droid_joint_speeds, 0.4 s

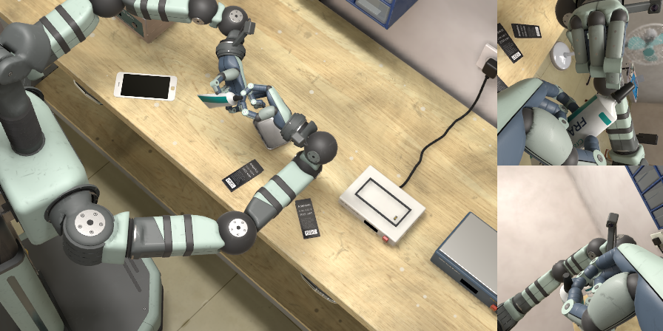R joints 79 31 104 55 -73 -92 58, 475 -126 308, -85 53 -2, 50 81 32, 0, tips 15 31 89, 17 39 90, 5 38 52, -8 36 47. L joints 102 15 86 65 20 -75 33, 450 -99 282, -84 -49 22, -20 68 71, 19, tips 13 -17 91, 14 -59 92, 5 -38 53, -8 -36 46. Torso joints 615. Camera -31 -900 1794, 26 38 -89, 85 -52 3

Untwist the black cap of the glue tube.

[-0.10, -0.09, 0.31, -0.02, 0.29, -0.23, -0.21, 0.86, -0.004, -0.038, 0.013, -0.007, 0.051, 0.013, 0.000, -0.002, 0.015, 0.000, -0.005, 0.018, -0.10, -0.09, 0.04, -0.15, -0.04, -0.19, 0.01, 0.95, 0.000, 0.000, 0.000, 0.000, 0.000, 0.000, 0.000, 0.000, 0.000, 0.000, 0.000, 0.000, 0.000]
